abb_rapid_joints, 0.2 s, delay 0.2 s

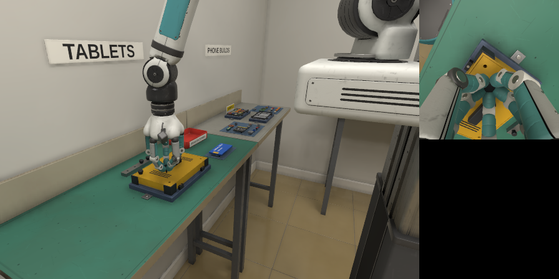R joints -18 44 115 0 21 37, 495 143 94, 0 0 -100, 95 -31 0, 9, tips 0 -13 145, 13 -3 146, 7 10 146, -7 9 146, -11 -4 146. Torso joints 866. Base. Camera 105 640 401, 43 -83 -35, -89 -46 1
MoveAbsJ [-18.1,44.2,114.8,-0.1,20.7,36.5], vmax, fine, tool0;
g_MoveTo 8.5;
Set_thumb [0.0,-13.2,145.0];
Set_index [13.3,-3.3,146.3];
Set_middle [6.9,10.2,145.9];
Set_ring [-6.7,8.9,145.7];
Set_little [-11.1,-3.6,146.0];
Set_torso [866.2];
Set_base [0.0,0.0,0.0];

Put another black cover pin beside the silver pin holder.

MoveAbsJ [-12.5,49.0,101.7,-0.1,29.0,30.9], vmax, fine, tool0;
g_MoveTo 7.2;
Set_thumb [0.0,3.7,134.0];
Set_index [-16.2,4.2,124.8];
Set_middle [-9.1,-12.8,124.9];
Set_ring [9.3,-12.1,125.8];
Set_little [15.9,5.4,125.0];
